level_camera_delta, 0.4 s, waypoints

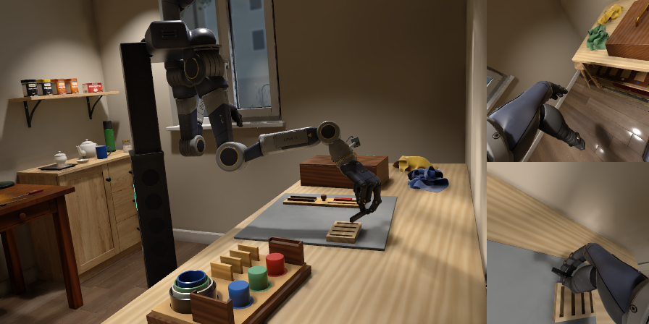R 319 364 1110, -4 100 4, 70 6 -71, 5, tips 15 37 124, 24 56 125, 6 57 126, -10 42 57, -22 41 51. L -77 167 1907, 0 100 0, -84 0 -54, 96, tips 15 12 123, 21 -106 124, 4 -106 125, -13 -107 122, -28 -104 102. Base. Camera 432, -2 18 98, 100 9 0

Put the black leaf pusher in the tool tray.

R504489551501534501495t501513496i498493498m500494497r500500500l500500500 L500500500 B500500500
